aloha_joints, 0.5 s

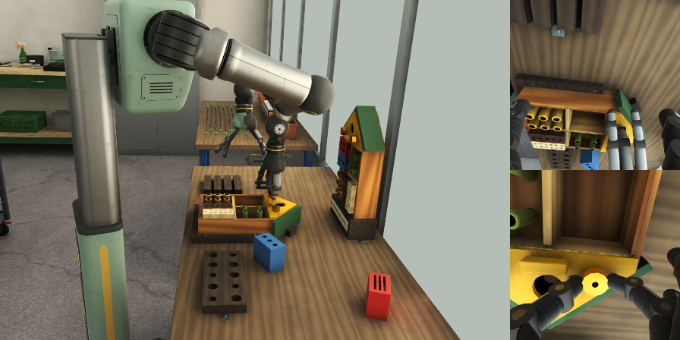R joints 71 15 -99 92 -73 -19 85, 445 -7 97, 0 5 -100, 16 99 5, 21, tips 0 -20 144, 23 78 145, 0 18 146, -23 79 144. L joints 89 52 -112 115 -57 3 -47, 427 183 181, -9 -30 -95, 96 -29 0, 126, tips 0 76 145, 23 -102 130, 0 -74 147, -23 -102 129. Torso joints 902. Base. Camera -209 -1212 659, 41 85 -33, 90 -43 4
[1.561, 0.916, -1.958, 2.005, -0.992, 0.053, -0.815, 1.00, 0.000, 0.076, 0.145, 0.023, -0.102, 0.130, 0.000, -0.074, 0.147, -0.023, -0.102, 0.129, 1.231, 0.255, -1.730, 1.605, -1.280, -0.332, 1.479, 0.16, 0.000, -0.020, 0.144, 0.023, 0.078, 0.145, 0.000, 0.018, 0.146, -0.023, 0.079, 0.144, 0.902, 0.000, 0.000, 0.000]

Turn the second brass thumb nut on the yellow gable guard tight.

[1.561, 0.917, -1.958, 2.005, -0.992, 0.053, -0.815, 1.00, 0.000, 0.076, 0.144, 0.023, -0.102, 0.129, 0.000, -0.074, 0.146, -0.023, -0.102, 0.129, 1.297, 0.239, -1.818, 1.614, -1.219, -0.267, 1.328, 0.19, 0.000, -0.021, 0.144, 0.023, 0.078, 0.145, 0.000, 0.021, 0.146, -0.023, 0.080, 0.144, 0.902, 0.000, 0.000, 0.000]
